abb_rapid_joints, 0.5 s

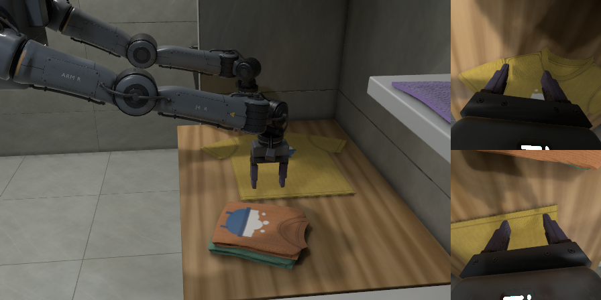R joints 63 -2 -9 18 -37 -78 -48, 686 -164 848, 0 0 -100, -100 0 0, 68. L joints 57 2 -2 28 -32 -85 -58, 687 220 848, 0 0 -100, 100 0 0, 68. Torso joints 433. Base. Camera 449 -1208 1484, 10 89 -45, 99 -11 0
T_ROB_R: MoveAbsJ [62.8,-1.7,-8.6,18.1,-36.9,-78.4,-48.3], vmax, fine, tool0;
T_ROB_R: g_MoveTo 68.0;
T_ROB_L: MoveAbsJ [57.3,1.9,-2.3,28.0,-32.5,-84.6,-57.8], vmax, fine, tool0;
T_ROB_L: g_MoveTo 68.0;
Set_torso [432.6];
Set_base [0.0,0.0,0.0];

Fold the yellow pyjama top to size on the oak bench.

T_ROB_R: MoveAbsJ [63.4,-3.3,-8.5,13.5,-24.7,-75.3,-59.3], vmax, fine, tool0;
T_ROB_L: MoveAbsJ [58.7,2.0,-4.9,22.2,-28.0,-79.3,-61.3], vmax, fine, tool0;
Set_base [0.0,0.2,0.0];
